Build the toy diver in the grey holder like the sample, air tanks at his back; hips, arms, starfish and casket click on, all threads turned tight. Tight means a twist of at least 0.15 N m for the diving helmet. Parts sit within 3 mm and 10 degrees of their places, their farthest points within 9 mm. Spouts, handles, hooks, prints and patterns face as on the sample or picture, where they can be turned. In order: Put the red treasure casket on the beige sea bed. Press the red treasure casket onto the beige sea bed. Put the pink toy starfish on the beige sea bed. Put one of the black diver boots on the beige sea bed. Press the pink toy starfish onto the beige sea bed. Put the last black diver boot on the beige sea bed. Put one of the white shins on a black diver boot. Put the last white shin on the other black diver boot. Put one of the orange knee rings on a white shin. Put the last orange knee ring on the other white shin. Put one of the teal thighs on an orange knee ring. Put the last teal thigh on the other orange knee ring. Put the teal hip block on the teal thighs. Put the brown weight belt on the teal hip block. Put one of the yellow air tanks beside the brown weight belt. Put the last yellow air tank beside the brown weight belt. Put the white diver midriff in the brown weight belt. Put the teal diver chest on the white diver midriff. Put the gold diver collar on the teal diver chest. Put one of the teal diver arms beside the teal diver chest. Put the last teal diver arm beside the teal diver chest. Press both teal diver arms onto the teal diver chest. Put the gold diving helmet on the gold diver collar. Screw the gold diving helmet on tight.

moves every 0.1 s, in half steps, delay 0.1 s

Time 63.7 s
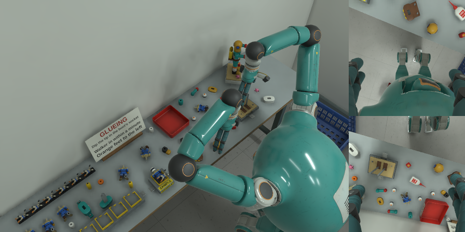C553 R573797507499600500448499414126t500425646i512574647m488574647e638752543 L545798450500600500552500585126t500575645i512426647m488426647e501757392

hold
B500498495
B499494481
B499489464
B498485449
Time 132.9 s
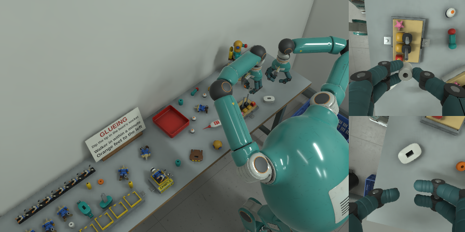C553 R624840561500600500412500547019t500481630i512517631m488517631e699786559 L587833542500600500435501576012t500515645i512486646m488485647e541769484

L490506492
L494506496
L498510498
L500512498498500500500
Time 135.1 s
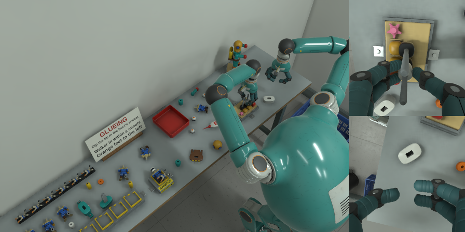C553 R624840560500600500412500547019t500481630i512517631m488517631e699786559 L585853541500600498435502576015t500517645i512485647m488484647e538778487

Lt500504500i500496500m500496500
hold
Li500496500
Lt500501500
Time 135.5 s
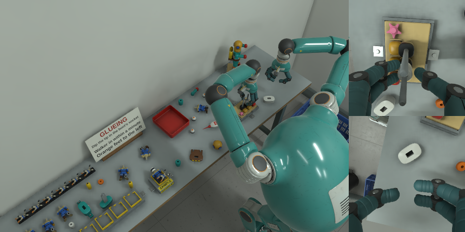C553 R624840561500600500412500547019t500481630i512517631m488517631e699786559 L585854541500600498435502576022t500520645i512482647m488481647e538779487

hold
Lt500501500
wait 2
R500496500 L500488500
R500490500 L500474500
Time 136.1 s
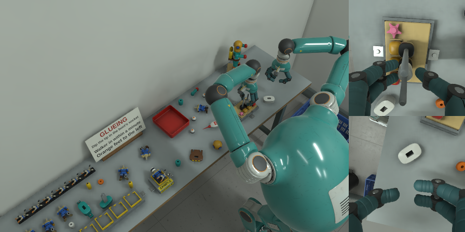C553 R624840561500600500412500547019t500481630i512517631m488517631e699786559 L585853541500600498435502576024t500521645i512479647m488480647e538778487

R500482500 L500452500
R500476500 L498436500
R500476500 L494434506e506468488
R500480500 L486444516502500500500e508474492
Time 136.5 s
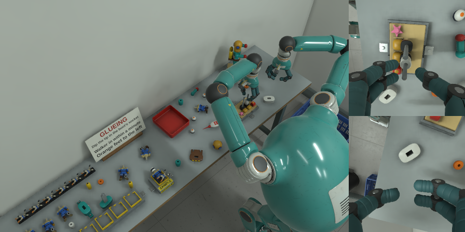C553 R624835561500600500412500547019t500481630i512517631m488517631e698786559 L585840542500600499435501576025t500521645i512479647m488480647e538772485

L474462530
L467480540502500500500
R500500500 L471494534
L478500524
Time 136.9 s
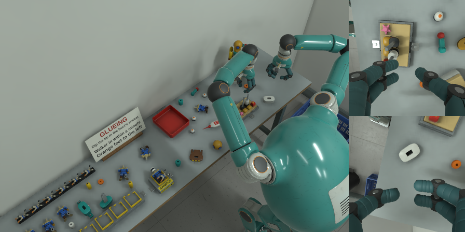C553 R624834561500600500412500547019t500481630i512517631m488517631e698786559 L578835549501600500435501576025t500521645i512479647m488480647e540772485

L490502512
hold
L500500500
hold
hold
